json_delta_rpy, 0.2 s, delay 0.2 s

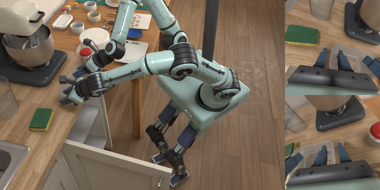R 416 -240 964, 63 -48 -61, -69 -70 -16, 36. L 520 -132 961, 47 -61 -64, -70 -70 16, 36. Camera 614 620 1726, -36 -57 -74, -85 53 0

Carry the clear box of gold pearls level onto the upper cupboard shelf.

{"right": {"position": {"x": 0.2, "y": -0.4, "z": -0.2}, "grip": 0.34}, "left": {"position": {"x": -0.3, "y": -0.7, "z": -0.1}, "grip": 0.34}}
